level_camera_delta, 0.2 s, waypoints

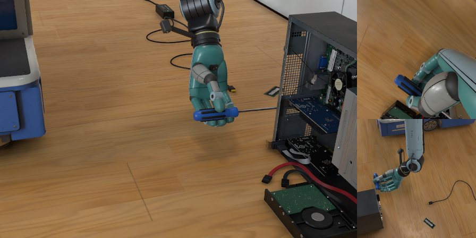R 93 480 926, 31 24 -92, -15 97 21, 18, tips 18 38 148, 25 74 149, 4 73 150, -15 72 144, -33 70 130. Camera 573, 1 47 88, 100 -3 0

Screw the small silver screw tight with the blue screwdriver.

R500504505489505494485t498519494i499488496m501492497r500499500l500500500
